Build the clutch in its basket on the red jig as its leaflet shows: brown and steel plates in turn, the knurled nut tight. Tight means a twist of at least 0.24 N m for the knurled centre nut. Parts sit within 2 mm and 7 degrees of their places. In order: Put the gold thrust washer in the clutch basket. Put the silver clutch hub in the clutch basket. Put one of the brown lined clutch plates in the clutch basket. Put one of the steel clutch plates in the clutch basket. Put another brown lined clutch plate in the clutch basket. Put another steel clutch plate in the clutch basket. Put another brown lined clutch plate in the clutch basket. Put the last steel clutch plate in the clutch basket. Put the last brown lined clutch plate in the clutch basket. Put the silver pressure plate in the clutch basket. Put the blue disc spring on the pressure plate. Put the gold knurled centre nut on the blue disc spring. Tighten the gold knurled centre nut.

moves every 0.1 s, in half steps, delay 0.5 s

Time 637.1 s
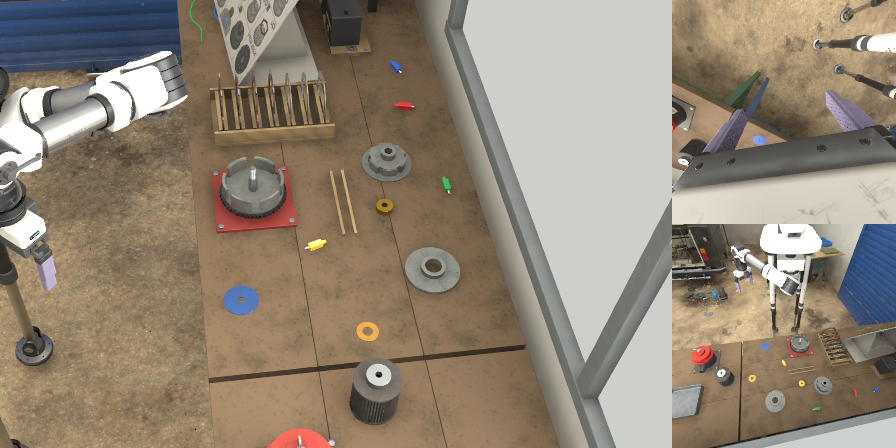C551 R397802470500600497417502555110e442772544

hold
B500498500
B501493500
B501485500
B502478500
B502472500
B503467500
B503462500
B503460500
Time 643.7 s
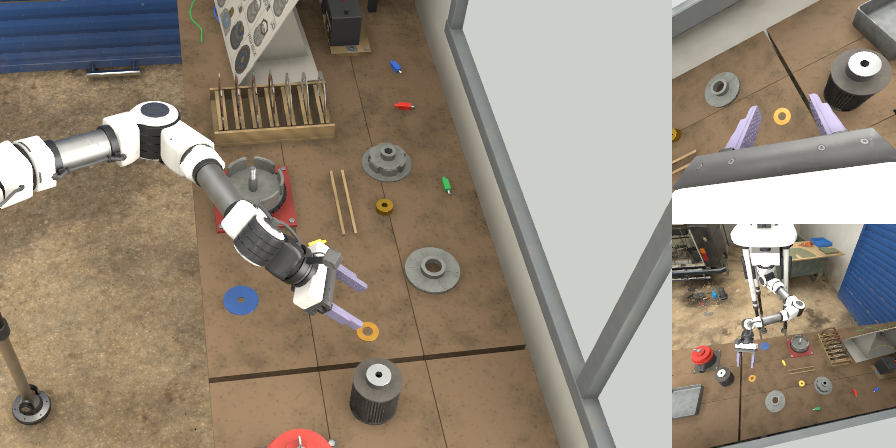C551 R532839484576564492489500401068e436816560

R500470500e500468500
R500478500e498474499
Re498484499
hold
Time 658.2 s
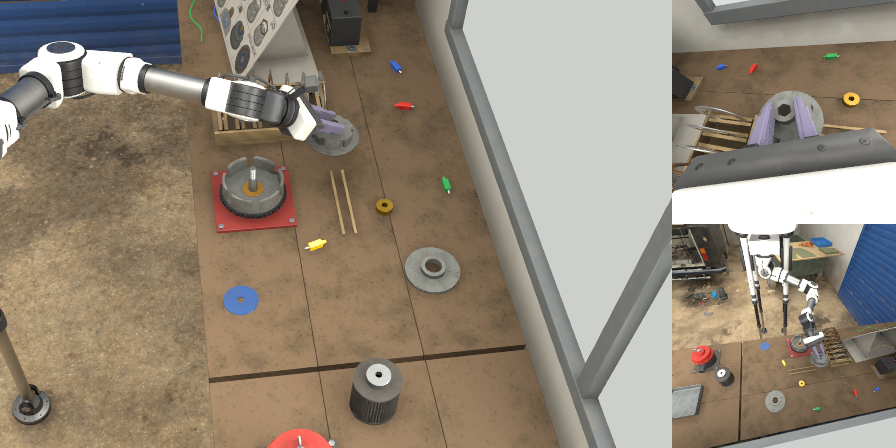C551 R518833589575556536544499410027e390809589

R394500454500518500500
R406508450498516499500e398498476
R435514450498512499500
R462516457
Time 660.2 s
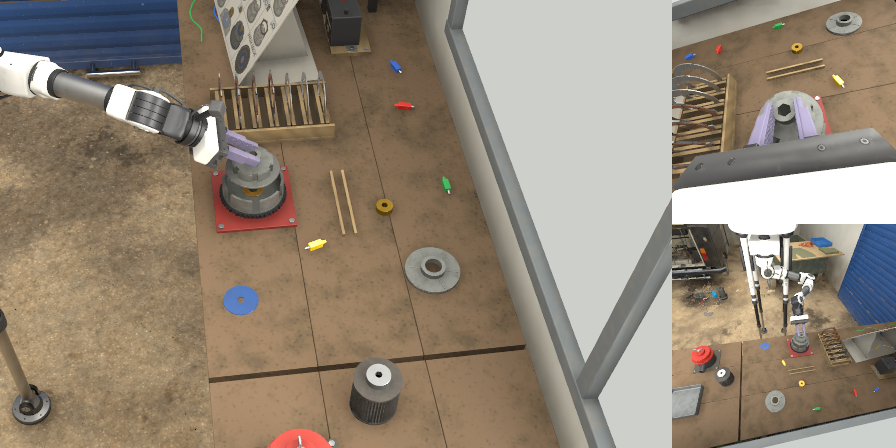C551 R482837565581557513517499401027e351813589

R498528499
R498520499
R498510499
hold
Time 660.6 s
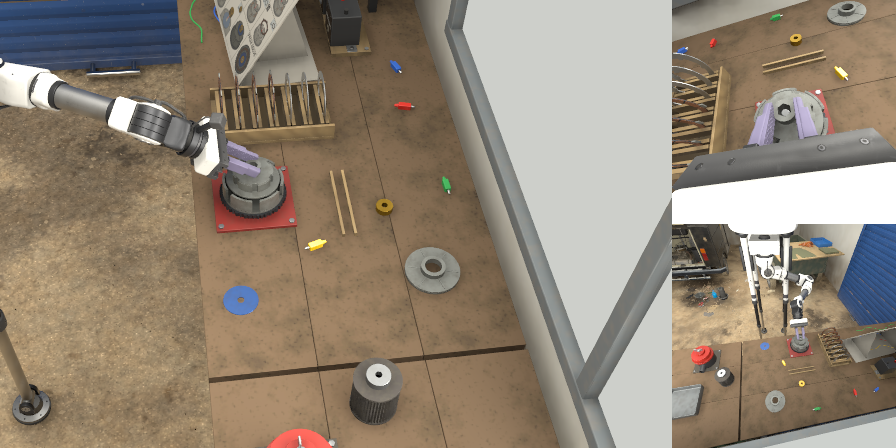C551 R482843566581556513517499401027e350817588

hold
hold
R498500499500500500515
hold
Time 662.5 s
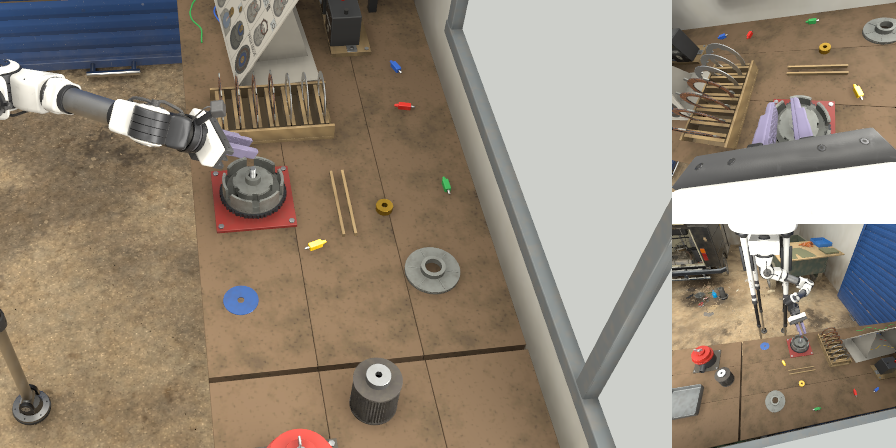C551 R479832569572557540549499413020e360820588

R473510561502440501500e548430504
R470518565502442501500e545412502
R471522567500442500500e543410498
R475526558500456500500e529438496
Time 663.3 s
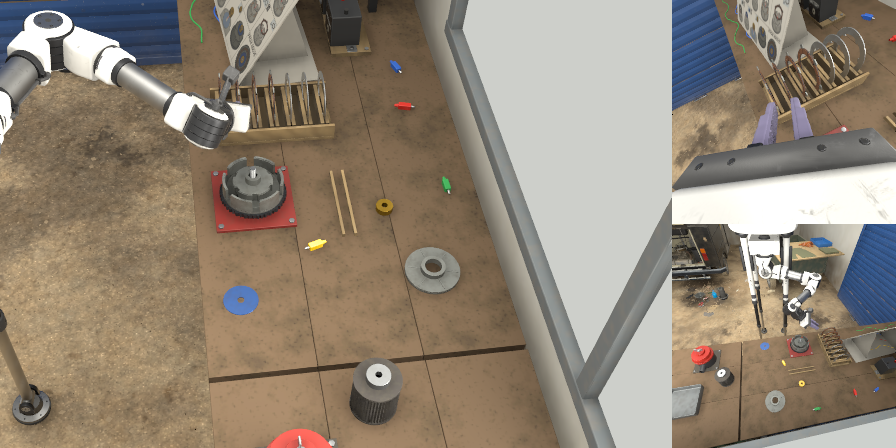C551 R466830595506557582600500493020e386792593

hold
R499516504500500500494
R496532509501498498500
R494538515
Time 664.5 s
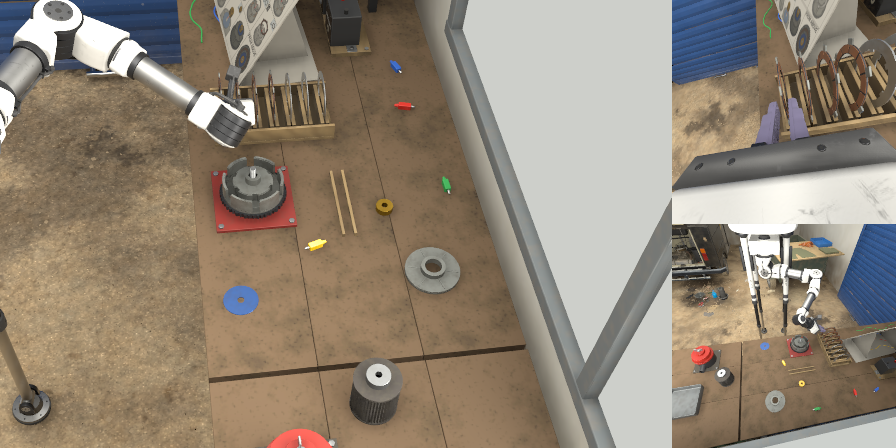C551 R462844608486557581599499517014e389788592

hold
hold
hold
hold
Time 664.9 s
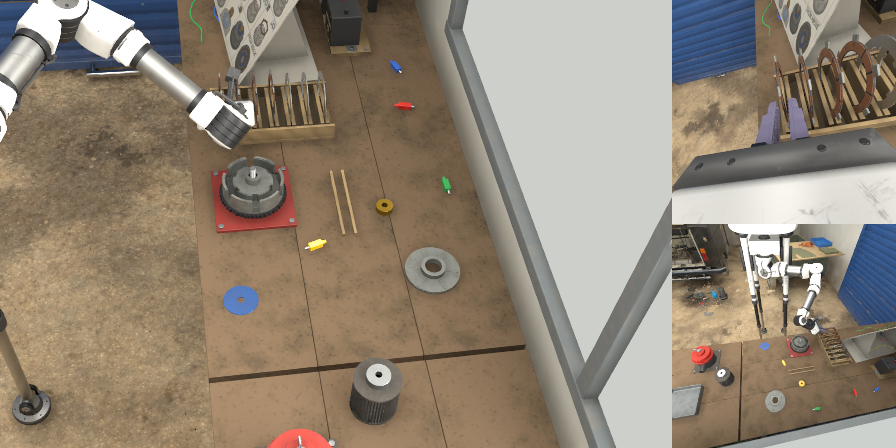C551 R462846609487557581599499517014e393776591

hold
R500472500e505458493
R500442500e502432489
R502424494501504506500
R503428485501512513500
R509436470502524526500
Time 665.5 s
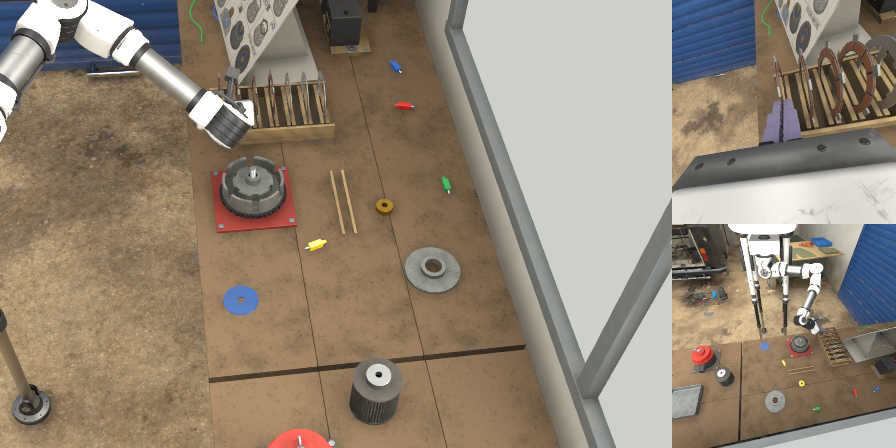C551 R461846609487557581599499517002e393776591

R512444455504536539500
R512458443506544548500
R510474439508544552500e529470479
R510490439510544553500e534482479
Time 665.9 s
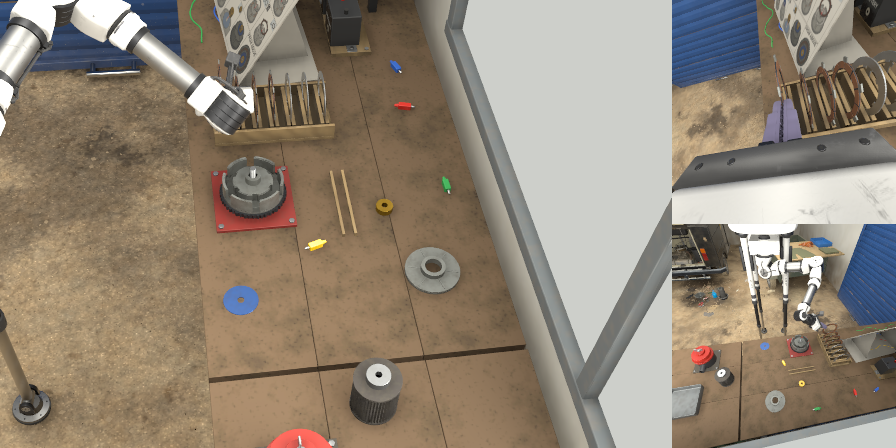C551 R462835608487557582599501514002e393766590

R513502439511544551500
R517508436513542552500
R519514433514540553500
R523520431514540553500
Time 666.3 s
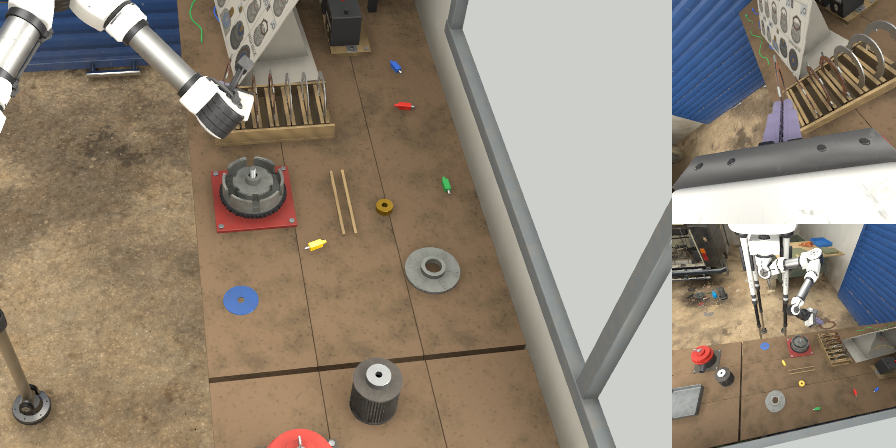C551 R464824596496550587593534485002e397753585

R524522429517540553500
R524526427519538554500
R525530425520536552500
R526534426519534550500
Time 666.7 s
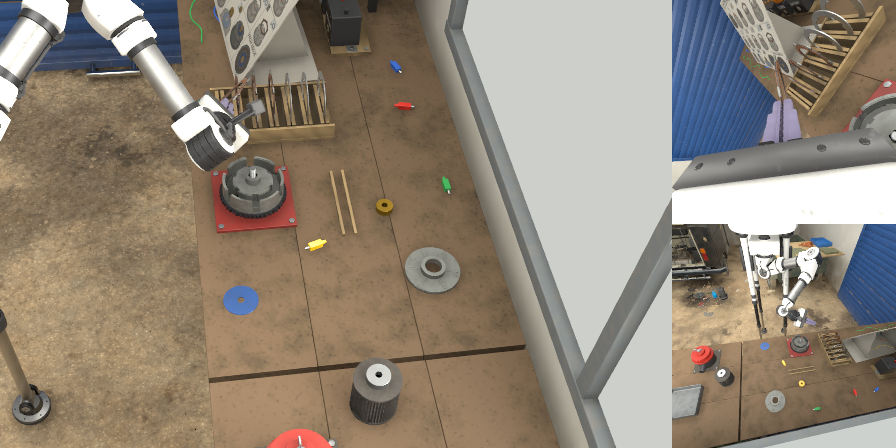C551 R467825584505543590569564466002e404751580

R527534429518530544500
R521532441513520531500
R515528457508512517500
R507516478504506508500
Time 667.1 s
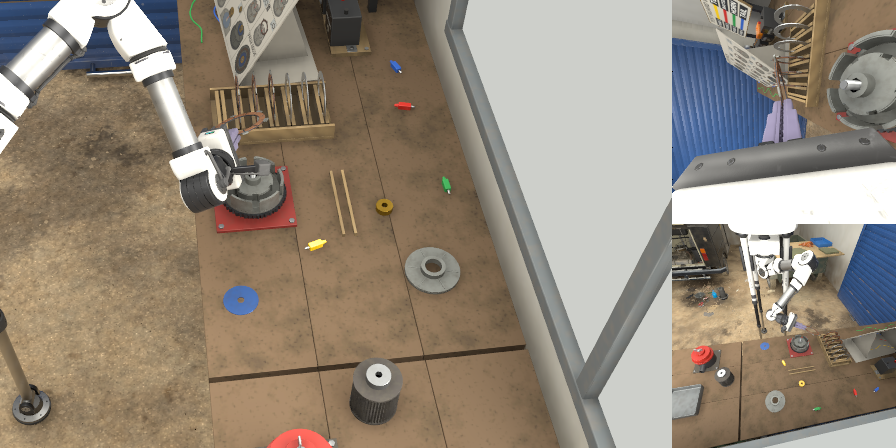C551 R471830569516535592527588462002e418751571

R503506492
hold
hold
R501520498
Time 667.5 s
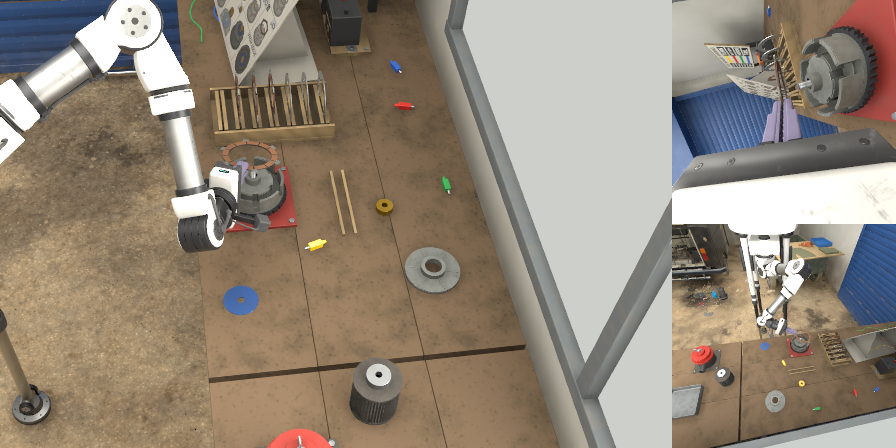C551 R476837556524530592495595471002e432756560

R501540498498500499500
R501544498498502499500
R500536500
R500532500
R500528500499500502500
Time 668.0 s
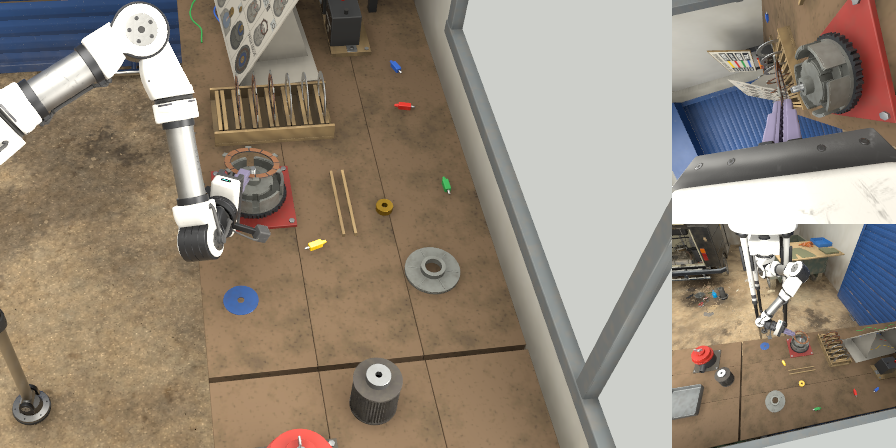C551 R477838554525529592493596472002e435759557

R500516500
hold
hold
R498500499500500500510
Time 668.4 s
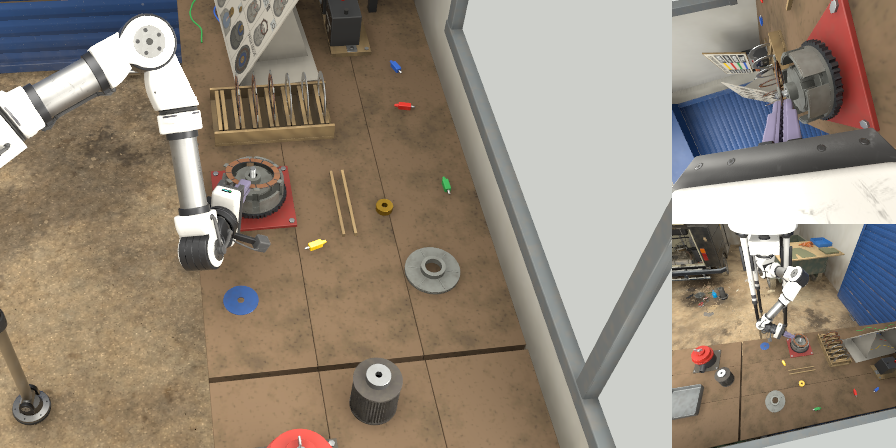C551 R477846554526530592493596471002e437764557

R500500500500500500506
hold
hold
hold
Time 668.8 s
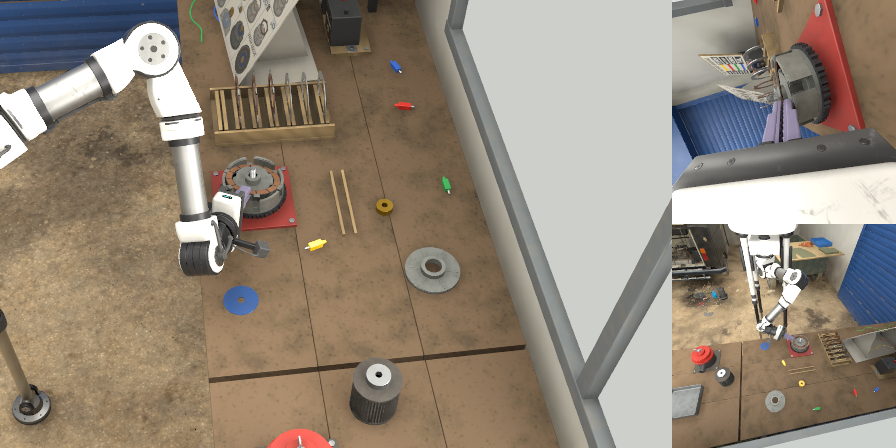C551 R477850554526530592492595471002e438766557

hold
hold
hold
hold
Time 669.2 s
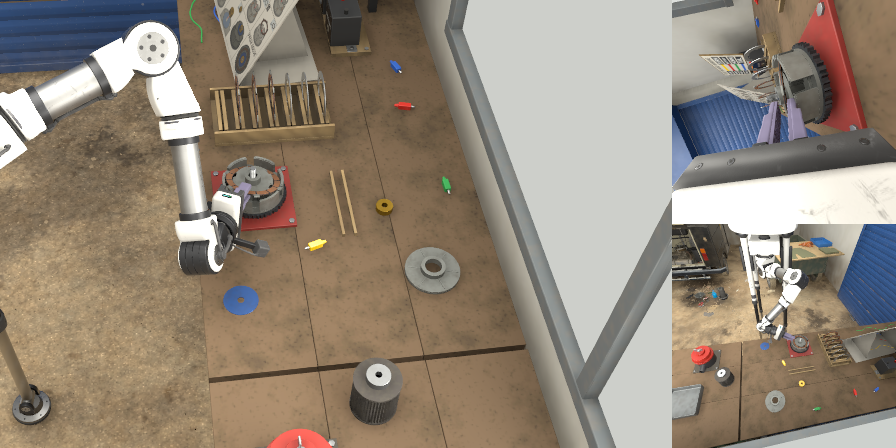C551 R477849554526530592493595471012e438766557

hold
R497498491
R495494482
R493492475
R494488474499496497514
R494482469495490487500e510490482
R497474469490484476500e509478480
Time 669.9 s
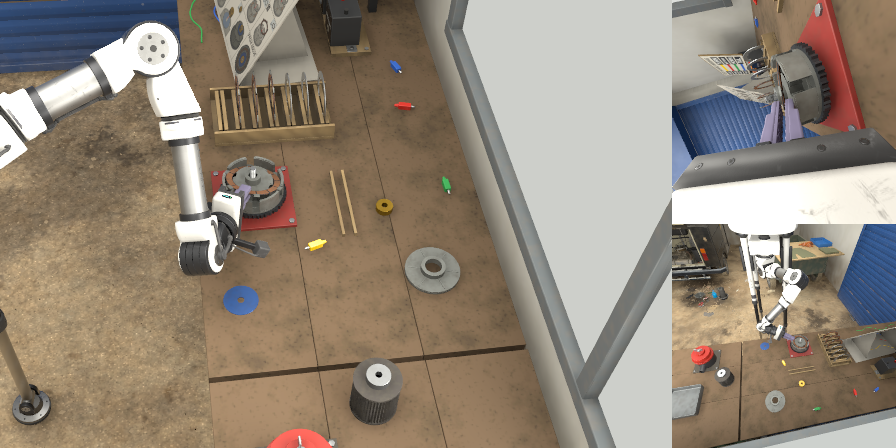C551 R477850554526530592492595471006e438766557

R506468487483476464500e494480501
R516468516480468455500e479488527
R523472545479464449500e468490539
R527476560480462448500e464496546
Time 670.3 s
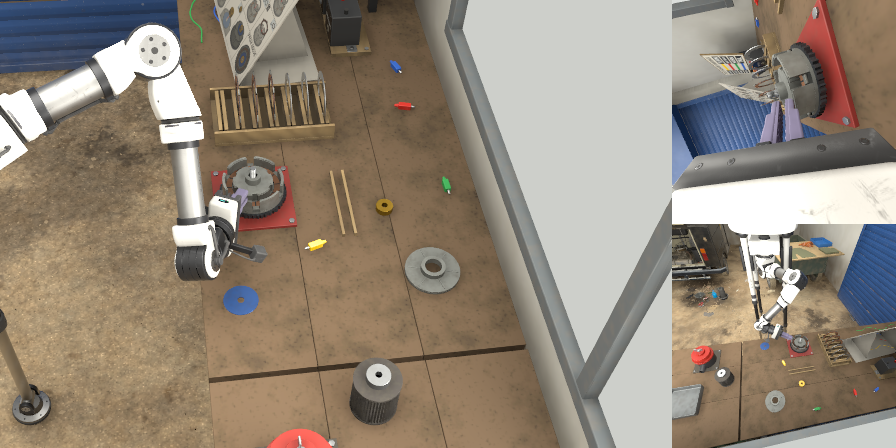C551 R476848549526530592493595470006e439767555

R528478572482460449500e461500546
R531482582485460448500
R534484589486460449500
R533486593487460448500
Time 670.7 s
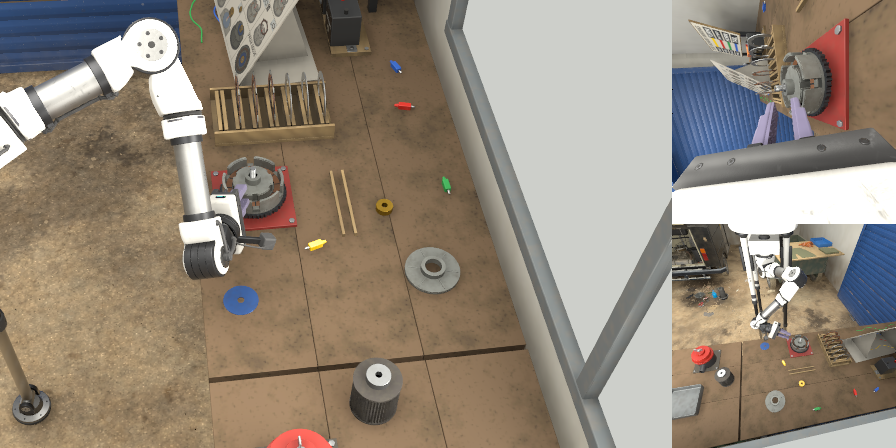C551 R478841548517536592527588461020e437762557

R534490599489458449500
R534492603491458450500
R535496609492458451500
R532500612494458452500
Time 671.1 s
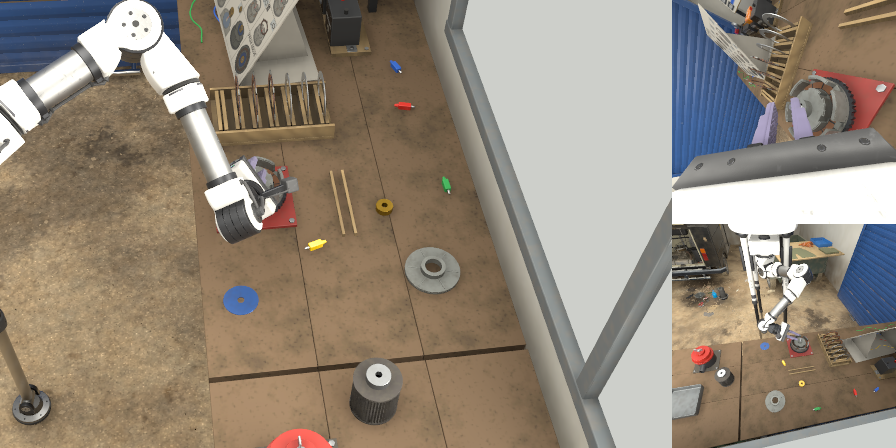C551 R483837561506543590563568463020e430763565

R530506605497462459500
R524512592498468464500
R517520567500480476500
R509522547500488486500
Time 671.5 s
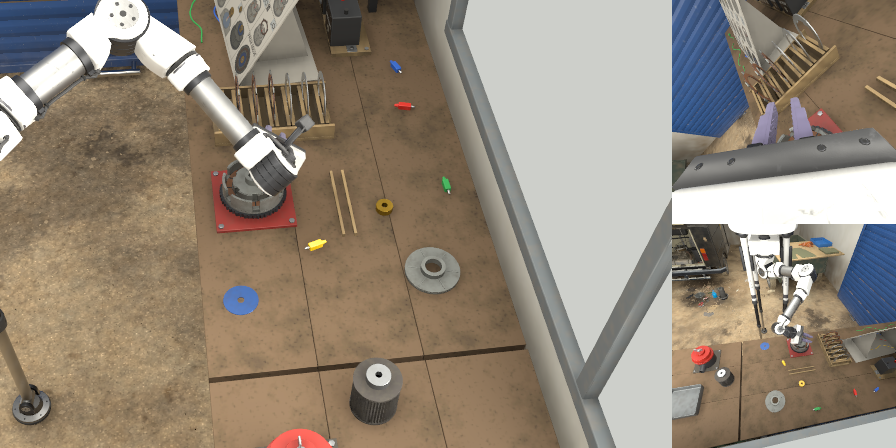C551 R490835582495550586592536484020e424766572

R504516522
hold
R501500498
hold
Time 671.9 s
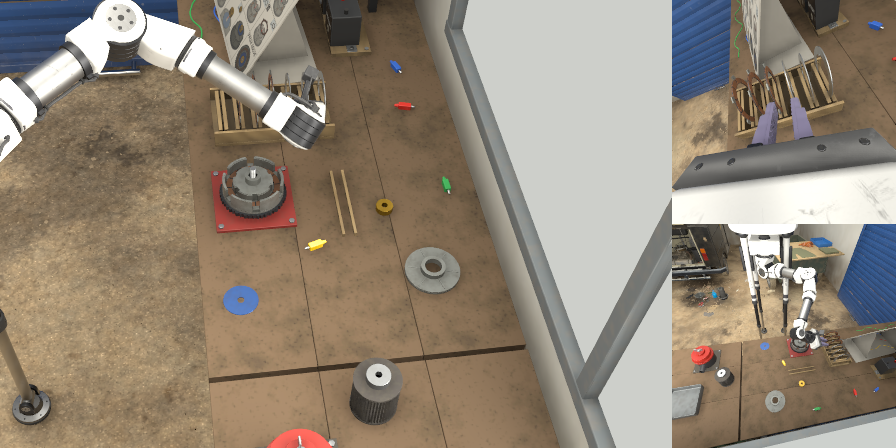C551 R497837606486557581599504514020e422774575

R499502502500500500494
R498518506
R497534512
R498538518
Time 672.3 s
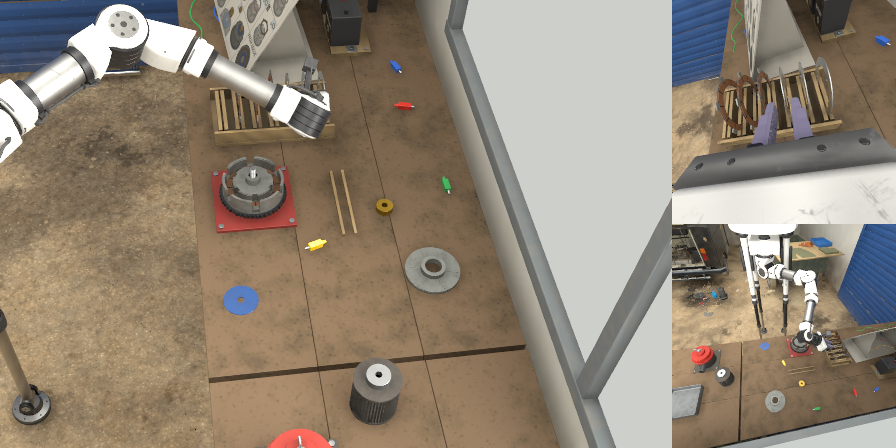C551 R498839610486557581599500517020e422776575

R496532519
R498518513
hold
hold
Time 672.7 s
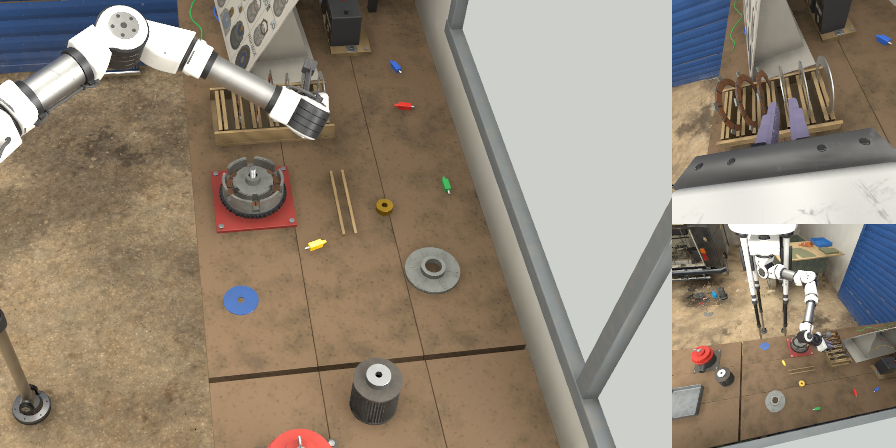C551 R497842611486557581599500517014e422776575

R499500497498500499486
hold
R500500500
hold
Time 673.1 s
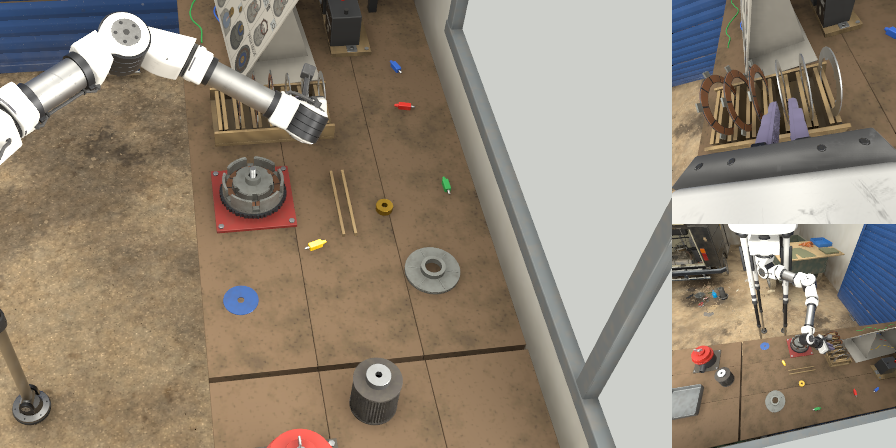C551 R497847614486557581599500517014e422780576

hold
hold
hold
hold
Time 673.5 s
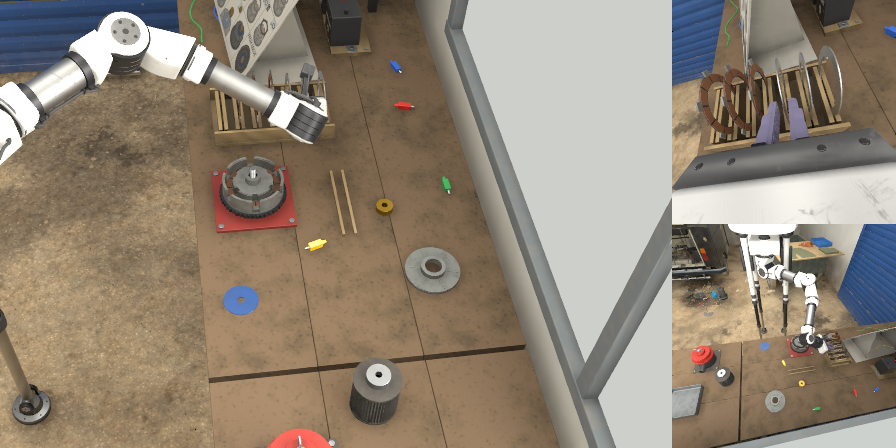C551 R497847614486558580599500517006e422780576

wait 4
R500472500
R500442500502502501500
R503422492501506506500
R506422480501514513500
R509426462504528527500
R507436444507540539500
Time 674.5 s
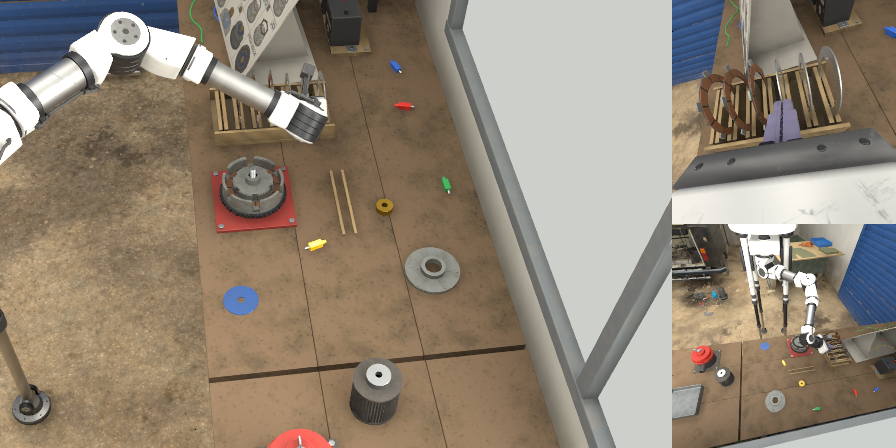C551 R497847614486558580599500517001e422779576

R499452434509548547500
R491468431511550551500
R481484432513548552500
R475494430515546552500
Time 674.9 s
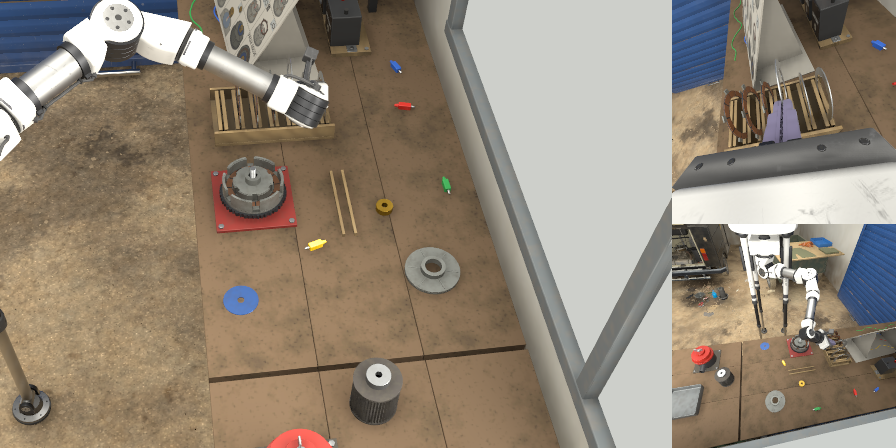C551 R498833612488557581599504512001e420771576

R469504428515546552500
R465512427518546551500e497480493
R460520427521544551500e501496498
R457528425523542552500e512496489
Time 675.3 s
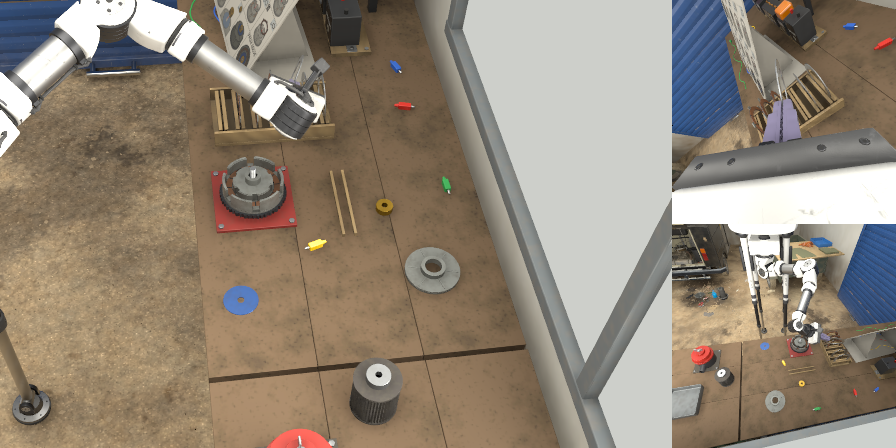C551 R497822599500549587592535481001e419759574

R458534420527542552500
R456540419528542551500
R458544420527536545500
R463546426526530540500
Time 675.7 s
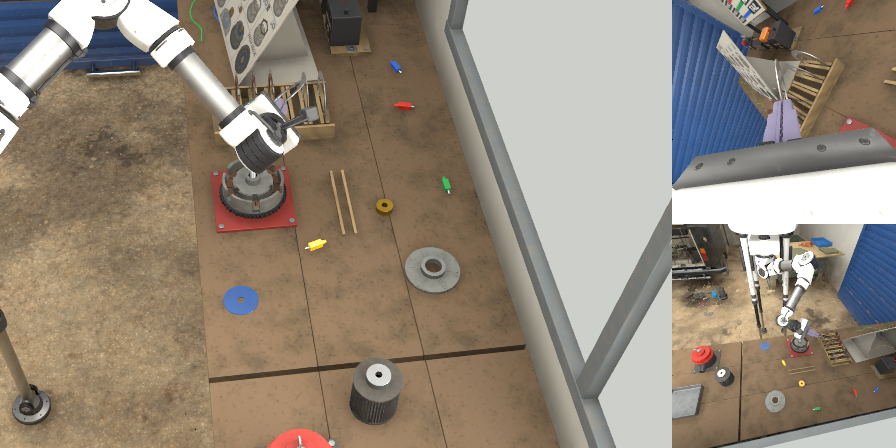C551 R491823584514541590561568460001e418752572

R474542439518522530500
R483534454512512518500
R491520474
R496506492502502501500
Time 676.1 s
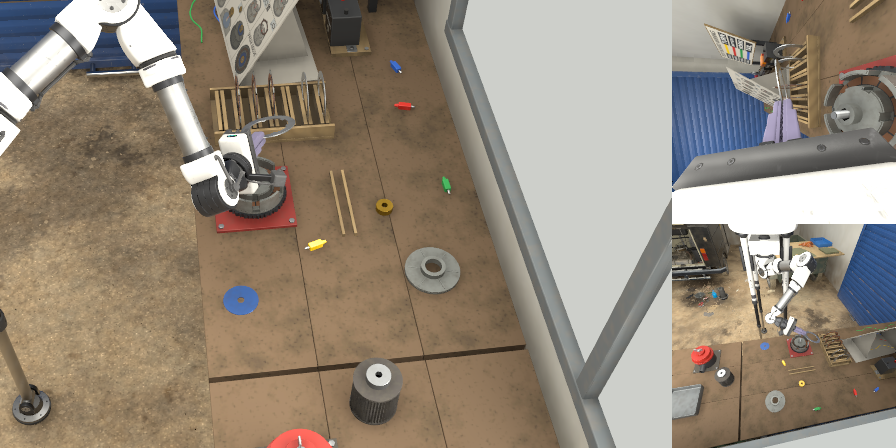C551 R482830568530531590517591463001e423751567

R500500500500500500500
hold
hold
R499518504
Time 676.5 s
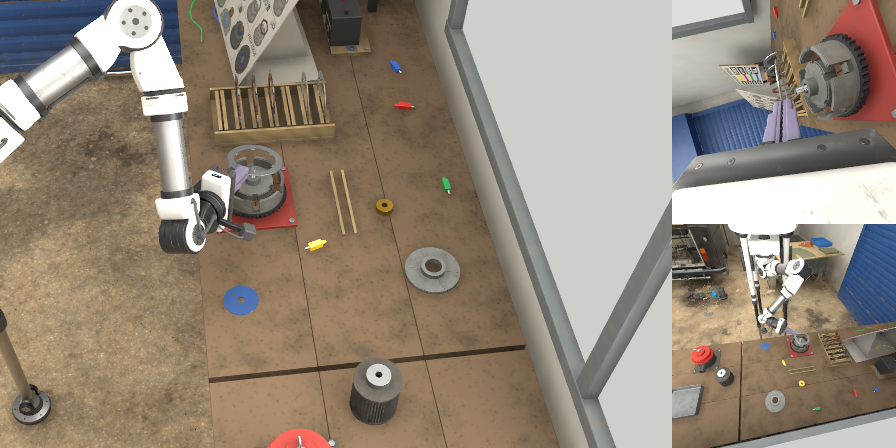C551 R476839554539526588490597476001e434757559

R500536507497500501500
R501540506
R501534503
R500528500
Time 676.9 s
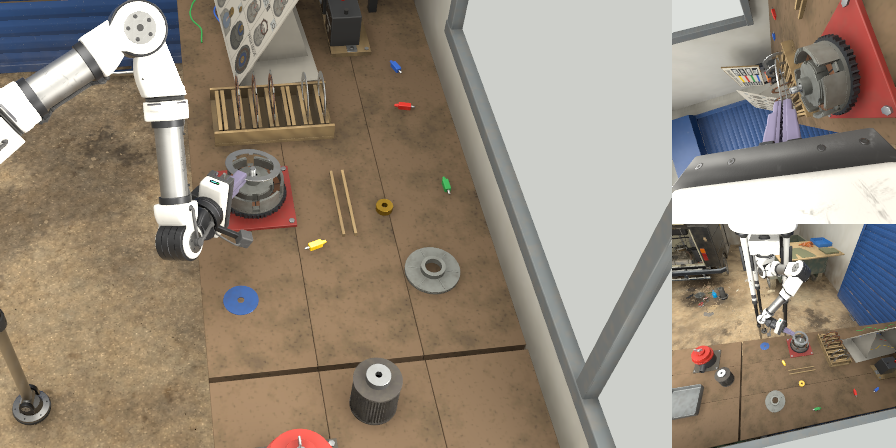C551 R475839553539526588490597476001e434757559

R500524500
R500514500
R500506500
hold
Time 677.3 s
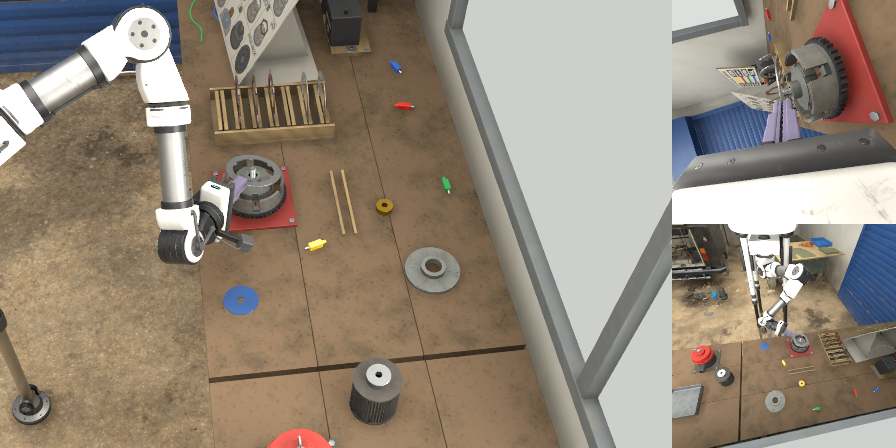C551 R476845554539527588490596475001e435761559

hold
R500500500500500500510
R500500500500500500506
hold
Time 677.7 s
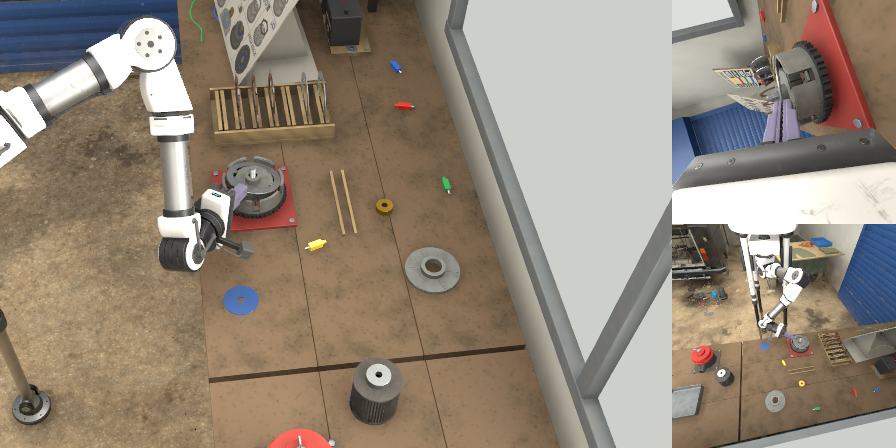C551 R476850555539527588490596475001e436766559

hold
hold
R500500500
hold
hold
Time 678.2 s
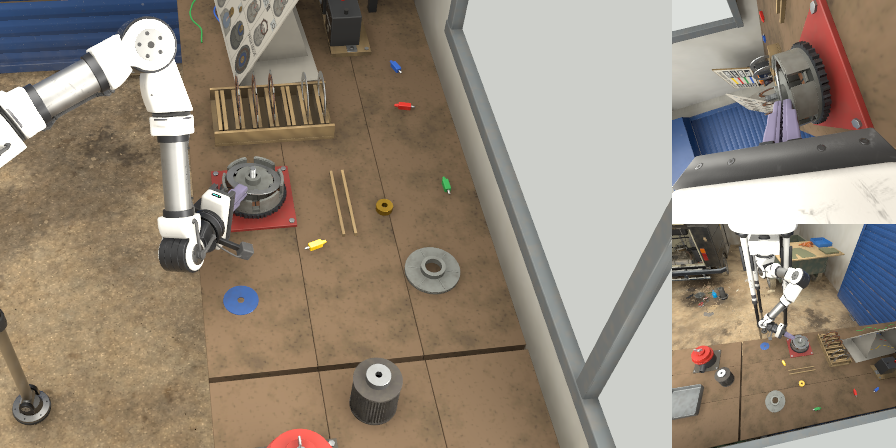C551 R476850555539527588490596475010e436765559

R496498492
R492494483
R490492476500498500500
R488490475498496496516
R482482473492490487500
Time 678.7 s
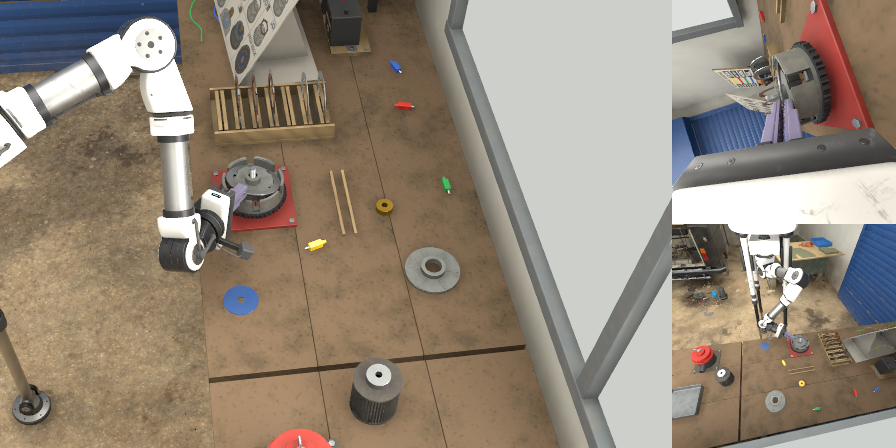C551 R476850555539527588490596475005e436766559

R475470476484482477500e498482496
R476464496478472465500e488470504
R481466516474464456500e472474527
R491472542472460452500
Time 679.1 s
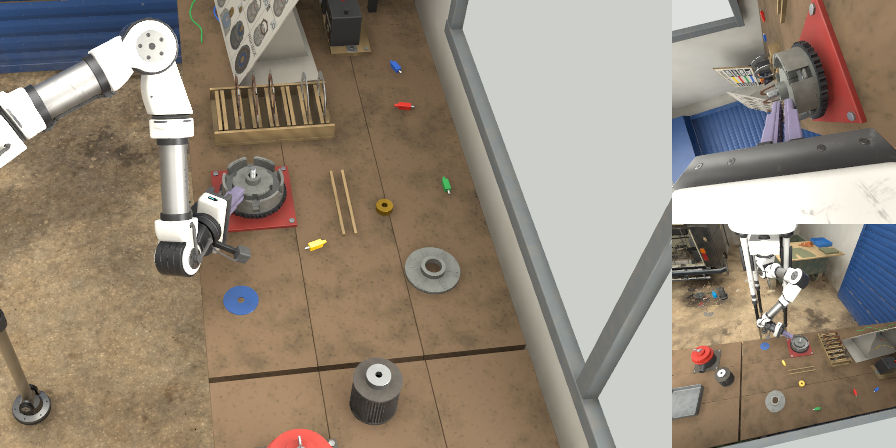C551 R474848551538527588490596475005e437766558

R495476560475458451500
R500480570478458451500
R502484574481458450500
R505486581482456452500e446490543
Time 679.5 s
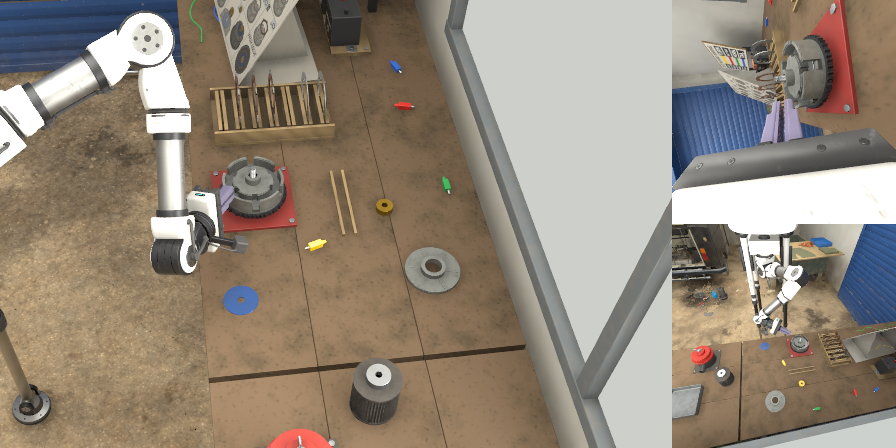C551 R469842548530532590514592463005e436763558

R506488584482456452500e450478531
R504488585485456451500e451486529
R503492587488454450500
R506496591490454452500
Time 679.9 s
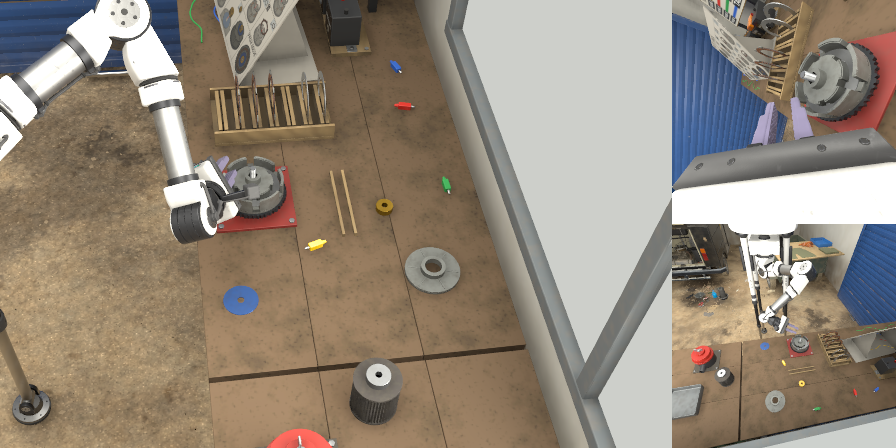C551 R469837563513541590561569460021e423761572

R507500592491454453500
R505508588493456457500
R502516582496462463500
R499522565498474474500
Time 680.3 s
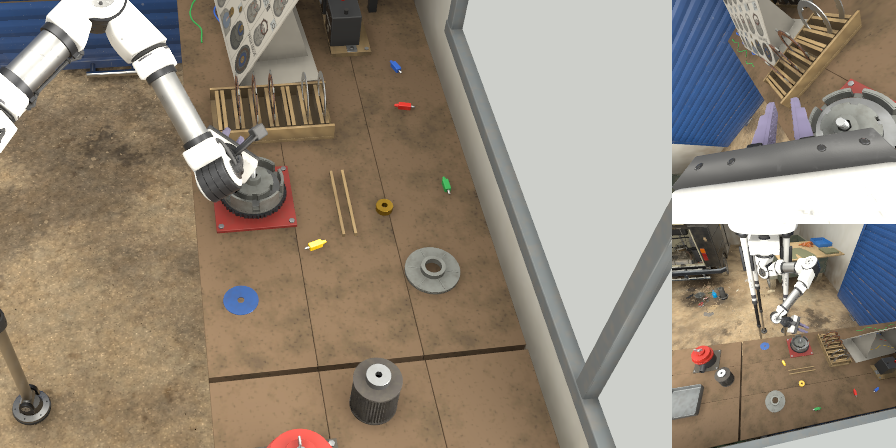C551 R470835578501548588588542476021e415758577

R498524545499486484500
R499516523499494494500
hold
hold
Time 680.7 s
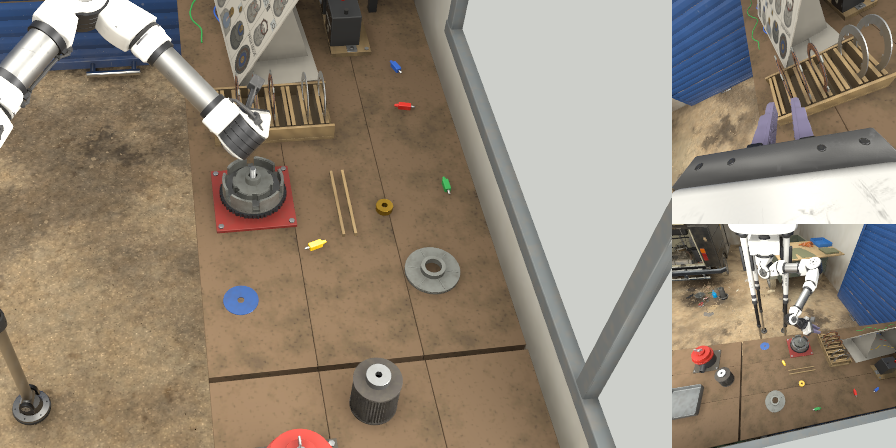C551 R471836597489555583599510507021e406763584

R501500498
R502502501500500500494
R499514509501500498500
R498528518
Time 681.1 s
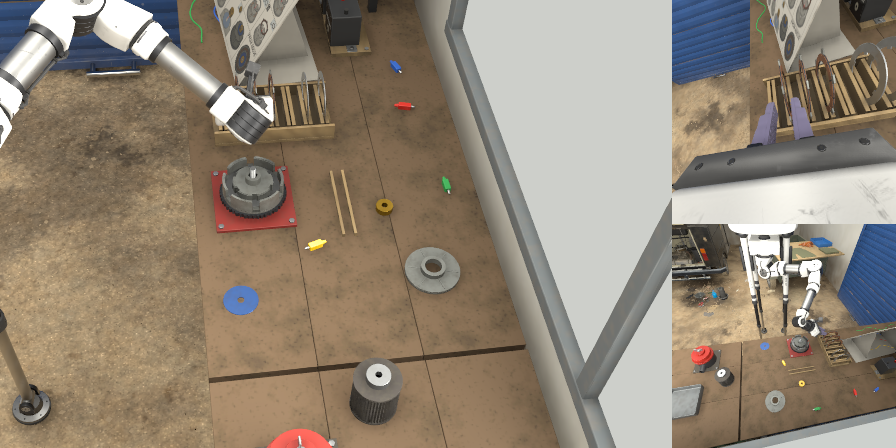C551 R471840606486557581599500517021e403768586

R497532522
R496528519
R497516512
hold
hold
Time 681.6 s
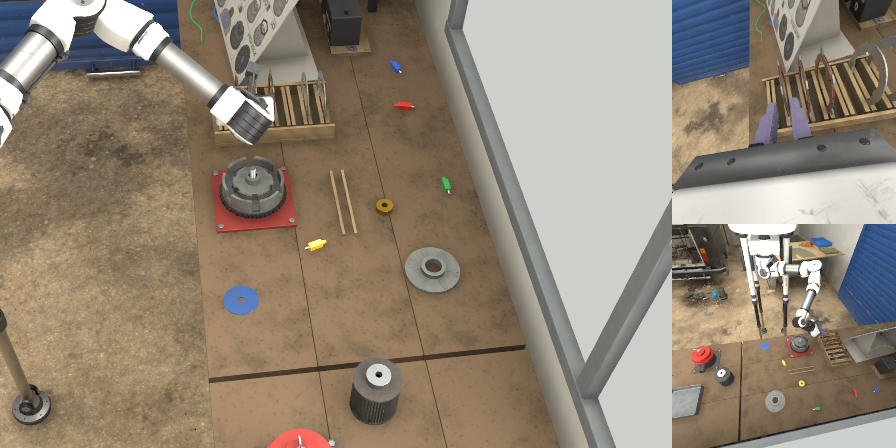C551 R471841606486557581599500517015e403768586

R501500498500500500486
hold
hold
hold
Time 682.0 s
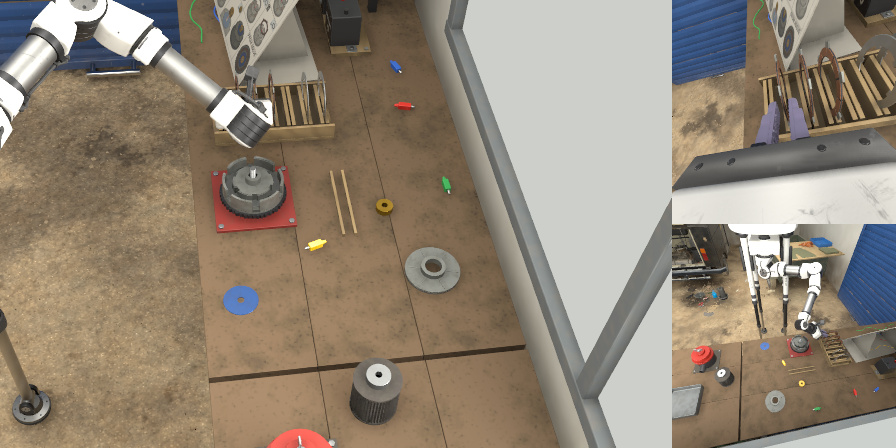C551 R470846610486557581599500517015e403772587

hold
hold
hold
hold
R500472500
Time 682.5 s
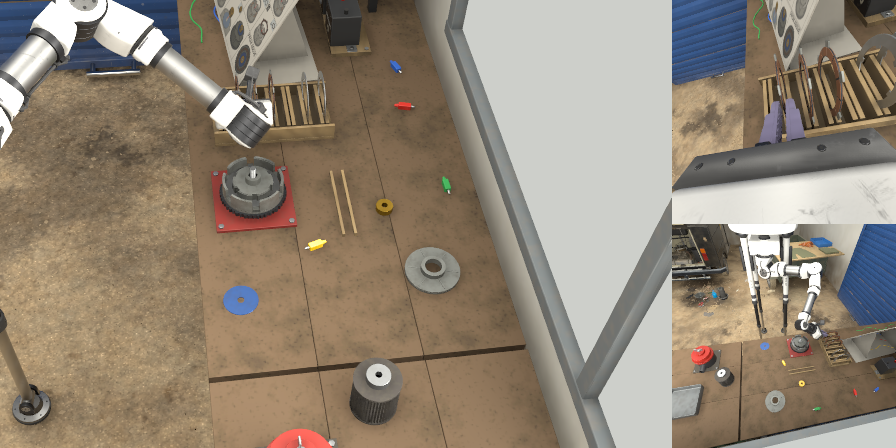C551 R470846610486557581599499517003e403772587

R500444500
R501426496499506504500
R502428487501512513500
R505438465504524527500
R506450448506534538500
R507464440507542546500
